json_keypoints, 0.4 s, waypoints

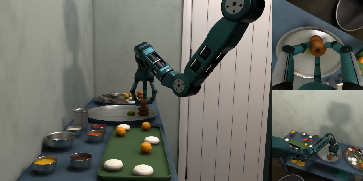R 406 -360 77, 0 1 -100, 3 100 1, 48, tips 0 -32 152, 28 16 153, -28 16 152. Base. Camera 343 953 323, 8 -99 -15, -100 -8 1
{"arm": {"points": [406.6, -360.8, 197.2, 405.0, -393.5, 76.9, 407.2, -325.8, 77.5], "thumb": [0.0, -31.6, 152.4], "index": [28.1, 16.2, 152.5], "middle": [-28.0, 16.2, 152.2]}, "base": [0.0, 0.0, 0.000]}

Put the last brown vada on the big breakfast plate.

{"arm": {"points": [407.9, -366.1, 183.9, 406.2, -392.6, 63.9, 408.9, -339.6, 63.9], "thumb": [0.0, -26.5, 151.0], "index": [21.0, 11.8, 150.2], "middle": [-21.0, 11.8, 149.8]}, "base": [-0.2, 0.0, 0.000]}
